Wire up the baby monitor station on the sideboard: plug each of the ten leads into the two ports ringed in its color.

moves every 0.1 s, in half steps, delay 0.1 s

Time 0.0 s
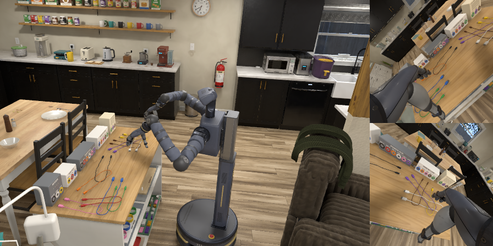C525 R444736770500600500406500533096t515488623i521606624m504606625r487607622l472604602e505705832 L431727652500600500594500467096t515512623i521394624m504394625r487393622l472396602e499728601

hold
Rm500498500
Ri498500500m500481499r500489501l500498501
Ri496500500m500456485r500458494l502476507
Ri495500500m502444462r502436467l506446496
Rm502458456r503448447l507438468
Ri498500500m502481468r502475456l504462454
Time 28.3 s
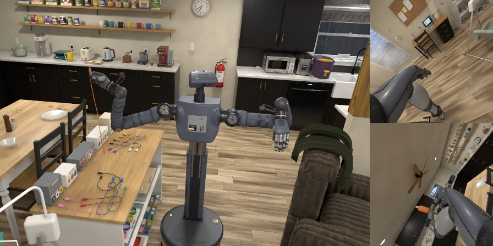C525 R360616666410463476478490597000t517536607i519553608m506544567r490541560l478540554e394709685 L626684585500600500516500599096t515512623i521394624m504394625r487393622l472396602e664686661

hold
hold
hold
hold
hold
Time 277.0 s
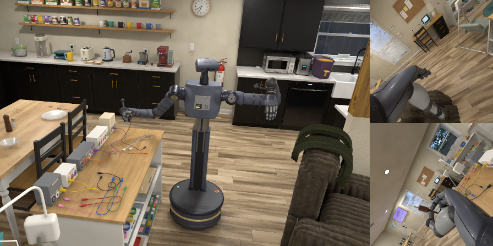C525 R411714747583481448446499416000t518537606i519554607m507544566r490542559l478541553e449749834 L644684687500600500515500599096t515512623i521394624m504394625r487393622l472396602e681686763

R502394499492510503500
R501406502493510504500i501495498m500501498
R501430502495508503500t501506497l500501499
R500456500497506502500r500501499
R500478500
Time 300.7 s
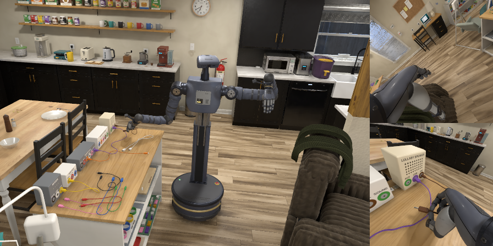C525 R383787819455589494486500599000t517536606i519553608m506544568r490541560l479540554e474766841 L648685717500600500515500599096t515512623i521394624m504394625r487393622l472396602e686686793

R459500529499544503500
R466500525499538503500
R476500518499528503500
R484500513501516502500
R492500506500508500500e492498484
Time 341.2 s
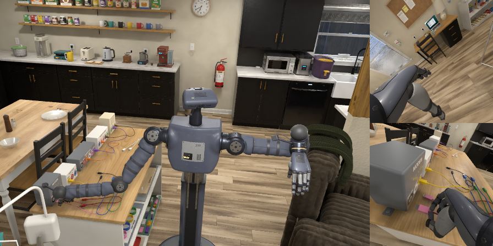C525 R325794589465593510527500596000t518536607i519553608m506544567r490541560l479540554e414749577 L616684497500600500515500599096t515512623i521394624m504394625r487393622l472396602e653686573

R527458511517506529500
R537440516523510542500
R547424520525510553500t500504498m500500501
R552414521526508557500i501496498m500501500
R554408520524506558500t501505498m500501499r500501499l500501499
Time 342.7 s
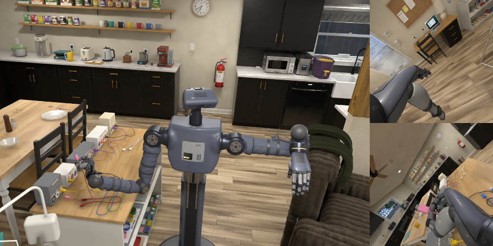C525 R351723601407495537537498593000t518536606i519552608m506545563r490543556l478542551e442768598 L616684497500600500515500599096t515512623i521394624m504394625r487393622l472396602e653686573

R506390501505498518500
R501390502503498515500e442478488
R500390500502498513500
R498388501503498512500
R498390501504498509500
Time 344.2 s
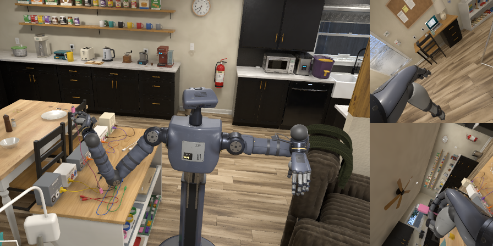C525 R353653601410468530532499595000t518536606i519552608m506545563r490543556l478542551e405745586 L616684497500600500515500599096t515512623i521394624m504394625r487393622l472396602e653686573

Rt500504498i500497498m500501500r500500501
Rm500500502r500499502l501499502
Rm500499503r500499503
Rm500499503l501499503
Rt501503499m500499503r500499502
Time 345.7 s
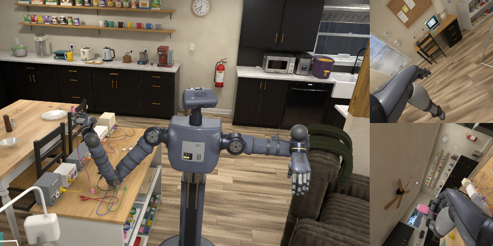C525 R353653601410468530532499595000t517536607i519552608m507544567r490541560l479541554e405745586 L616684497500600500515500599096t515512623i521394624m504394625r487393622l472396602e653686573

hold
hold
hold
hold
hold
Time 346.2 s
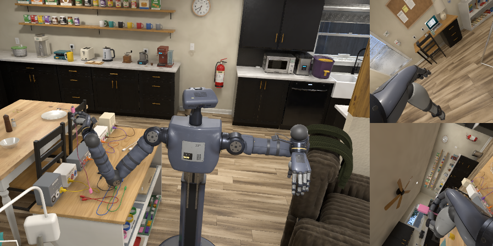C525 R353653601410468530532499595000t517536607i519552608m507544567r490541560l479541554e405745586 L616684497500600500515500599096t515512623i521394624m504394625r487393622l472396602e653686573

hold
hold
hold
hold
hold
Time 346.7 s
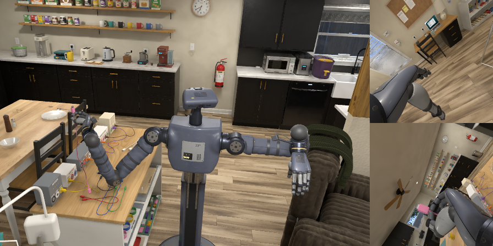C525 R353653601410468530532499595000t517536607i519552608m507544567r490541560l479541554e405745586 L616684497500600500515500599096t515512623i521394624m504394625r487393622l472396602e653686573

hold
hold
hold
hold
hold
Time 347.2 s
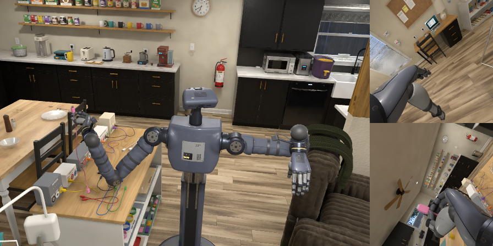C525 R353653601410468530532499595000t517536607i519552608m507544567r490541560l479541554e405745586 L616684497500600500515500599096t515512623i521394624m504394625r487393622l472396602e653686573

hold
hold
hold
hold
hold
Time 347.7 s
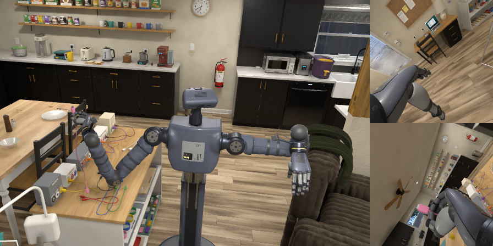C525 R353653601410468530532499595000t517536607i519552608m507544567r490541560l479541554e405745586 L616684497500600500515500599096t515512623i521394624m504394625r487393622l472396602e653686573

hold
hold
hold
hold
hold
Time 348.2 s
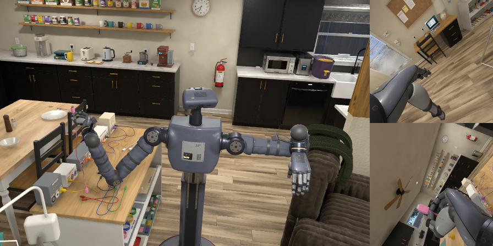C525 R353653601410468530532499595000t517536607i519552608m507544567r490541560l479541554e405745586 L616684497500600500515500599096t515512623i521394624m504394625r487393622l472396602e653686573

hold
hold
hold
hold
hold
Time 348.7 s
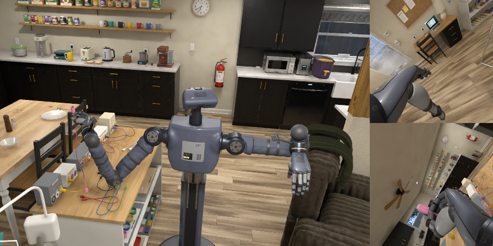C525 R353653601410468530532499595000t517536607i519552608m507544567r490541560l479541554e405745586 L616684497500600500515500599096t515512623i521394624m504394625r487393622l472396602e653686573

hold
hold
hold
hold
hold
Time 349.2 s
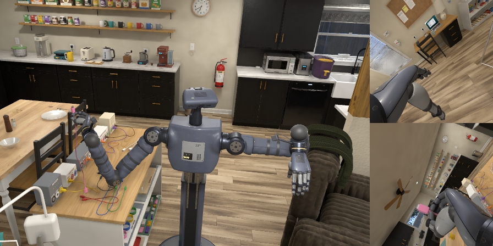C525 R353653601410468530532499595000t517536607i519552608m507544567r490541560l479541554e405745586 L616684497500600500515500599096t515512623i521394624m504394625r487393622l472396602e653686573

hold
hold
B495500500
B487500500
R501498504500500500500 B477500500
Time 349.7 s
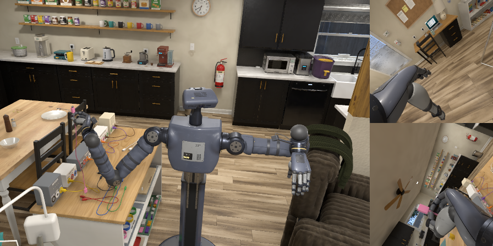C525 R353653602410467530532499595000t517536607i519552608m507544567r490541560l479541554e405745586 L616685497500600500515500599096t515512623i521394624m504394625r487393622l472396602e653686574

R501498512500500500500 B469500500
B461500500
B454500500
R501500502 B447500500
B442500500
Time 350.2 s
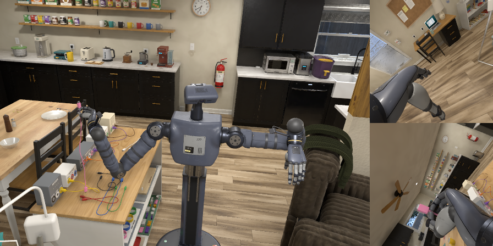C525 R356653622410467530532499595000t517536607i519552608m507544567r490541560l479541554e408745604 L619685517500600500515500599096t515512623i521394624m504394625r487393622l472396602e656686591

B437500500
B433500501
B430500501
B429500500
B428500500
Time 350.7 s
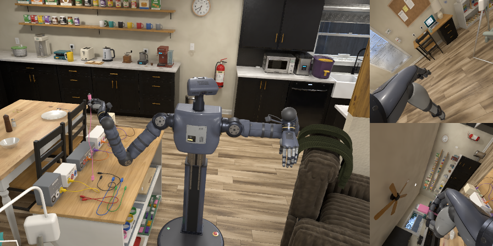C525 R362653656410467530532499595000t517536607i519552608m507544567r490541560l479541554e413745637 L624684552500600500514500599096t515512623i521394624m504394625r487393622l472396602e661686625

B429500500
B430500500
B433500500
B436500500
B441500500
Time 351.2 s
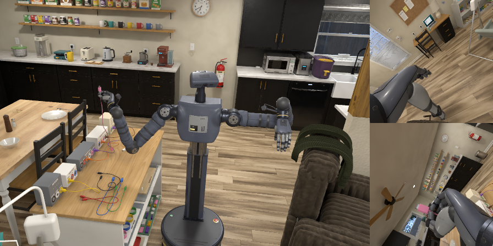C525 R367653693410467530532499595000t517536607i519552608m507544567r490541560l479541554e418745674 L629684589500600500514500599096t515512623i521394624m504394625r487393622l472396602e666686662

B447500500
B453500501
B460500501
B468500500
B477500500
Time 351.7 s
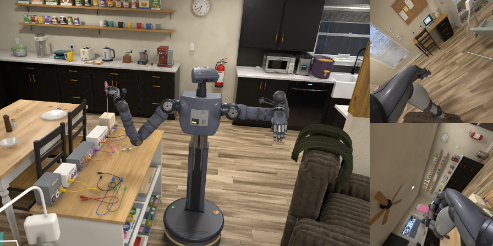C525 R371653719410467529531499595000t517536607i519552608m507544567r490541560l479541554e422745701 L633684615500600500514500599096t515512623i521394624m504394625r487393622l472396602e670686689

B485500500
B493500500
hold
hold
hold
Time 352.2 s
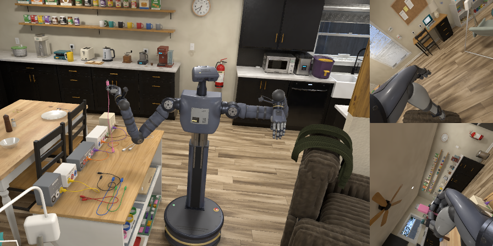C525 R371653724410467529531499595000t517536607i519552608m507544567r490541560l479541554e423745708 L634684620500600500514500599096t515512623i521394624m504394625r487393622l472396602e671686696

hold
hold
R505500497504504499500
R510500486513510498500
R517502472524516496500
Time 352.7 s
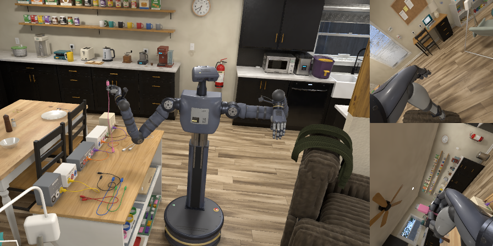C525 R372653723411467531533497594000t517536607i519552608m507544567r490541560l479541554e423745709 L634684620500600500514500599096t515512623i521394624m504394625r487393622l472396602e671686696

R525504462532524493500
R532506455541532492500
R539510450547536491500
R541520446549538491500
R543530445547538491500t501504498
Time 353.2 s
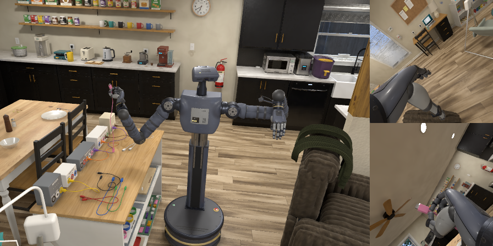C525 R381655712418460541555464575000t517536607i519552608m507544567r490541560l479541554e425749715 L634684620500600500514500599096t515512623i521394624m504394625r487393622l472396602e671686696

R538546453543540489500
R533562466537542483500t501505498i501496498m500501499r500501499l500500499
R523580492525540476500t500505498m500501498r500501498
R510590515513538470500l500500498
R498596540500534464500m500500498
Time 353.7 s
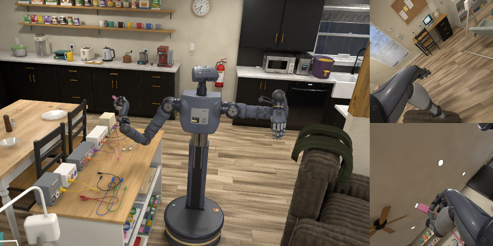C525 R390671705428458555566434536000t518536607i519552608m507545566r490542559l479541553e434757726 L634684619500600500514500599096t515512623i521394624m504394625r487393622l472396602e671686696

R487596557487530463500
R482592567479524464500
R478590572471520464500
R477588575467516464500
R476586573462512465500r500500499
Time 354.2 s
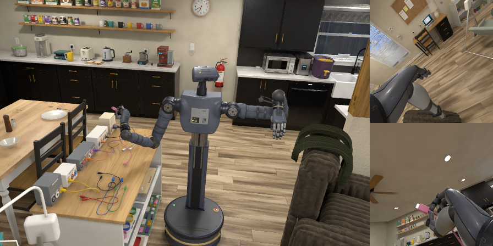C525 R386697722434491575549419534000t517536607i519552608m507544565r490542558l479541552e450765728 L634684619500600500514500599096t515512623i521394624m504394625r487393622l472396602e671686696

R478588572457508468500
R479590569454506470500e524506479
R479592569452506472500
R478592568452506474500
R479596569449504476500
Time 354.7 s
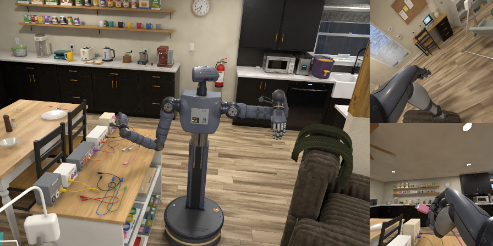C525 R380723741444538573530427561000t517536607i519552608m507544565r490542557l478541552e459767724 L634685619500600500514500599096t515512623i521394624m504394625r487393622l472396602e671686696

R479598569447504478500
R480600568448504479500
R480600571450504483500e493498493
R481598573451504484500e487498502
R480596575454502485500e481496508
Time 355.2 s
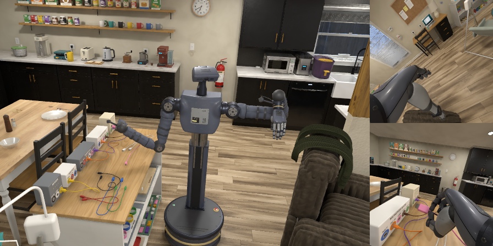C525 R375751759457577548521457588000t517536607i519552608m507544565r490542557l478541552e460767719 L634685619500600500514500599096t515512623i521394624m504394625r487393622l472396602e671686696

R482596574455502486500e479496512
R482592574457502490500
R483584569460500493500
R486578562463500495500
R486570555468500499500
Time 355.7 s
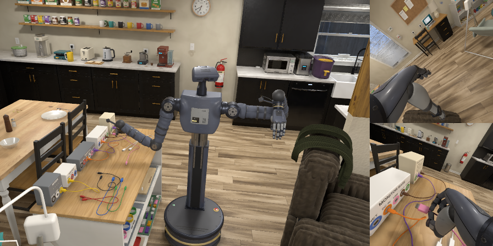C525 R371777776467593514520492598000t517536607i519552608m507544565r490542557l478541552e455766722 L634684619500600500514500599096t515512623i521394624m504394625r487393622l472396602e671686696

R483560547474498500500
R478550536481498500500
R473540525487500499500
R471532514493500500500
R472524509
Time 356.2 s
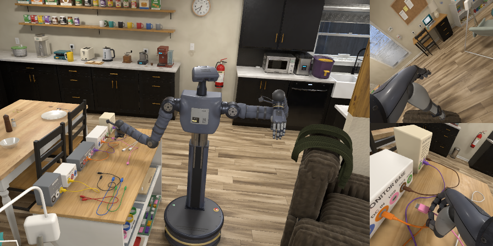C525 R366791785468595496519511598000t517536607i519552608m507544565r490542557l478541552e448764728 L634684620500600500514500599096t515512623i521394624m504394625r487393622l472396602e671686696

R479514504e490494514
R488508503t500503498i500497498m500500501r500500501l500500501
R494502502m500500502r500500502l500500502
R497500499m500500503
Rr500499502
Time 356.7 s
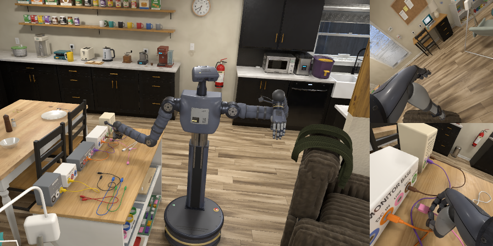C525 R362794786467594496519511598000t517536606i519552608m507544566r490542559l478541553e445763730 L634684620500600500514500599096t515512623i521394624m504394625r487393622l472396602e671686696

hold
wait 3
R492500503503500498500
R483500504507500496500
R474500505508498494500
R473502506510498493500
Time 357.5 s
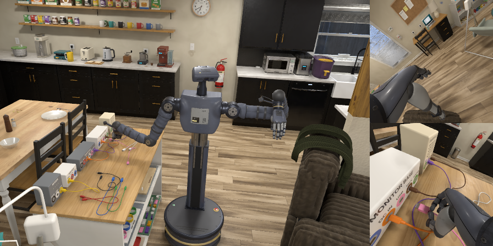C525 R360794787469595498519509598000t517536606i519552608m507544567r490541560l478541554e443762731 L634685619500600500514500599096t515512623i521394624m504394625r487393622l472396602e671686696

R471500507507498496500
R474500505
R481500503
R487500502
hold
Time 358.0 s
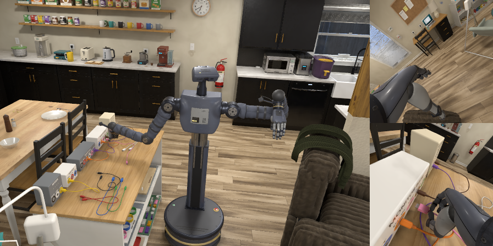C525 R353794788472596502518504598000t517536606i519552608m507544567r490541560l478541554e438759733 L634684620500600500514500599096t515512623i521394624m504394625r487393622l472396602e671686696

R498500501
hold
R500500500
hold
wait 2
R493500500506500498500
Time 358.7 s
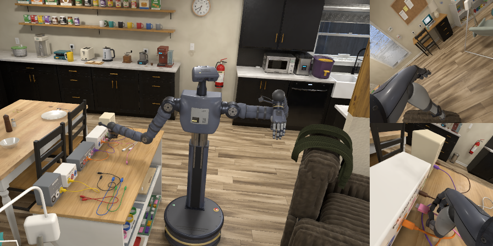C525 R352794788472596502518504598000t517536606i519552608m507544567r490541560l478541554e437758733 L634684620500600500514500599096t515512623i521394624m504394625r487393622l472396602e671686696

R488500501512500499500
R488500501
R491500501
R492500503
R494500502
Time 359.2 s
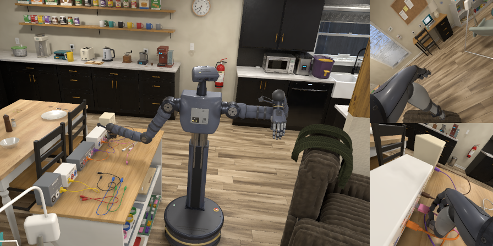C525 R350794788472596507518499598000t517536606i519552608m507544567r490541560l478541554e436758734 L634684619500600500514500599096t515512623i521394624m504394625r487393622l472396602e671686696

R494500502
R491500501
hold
Ri501496498
Rt502504499
Rt502505498m500500499r500501499
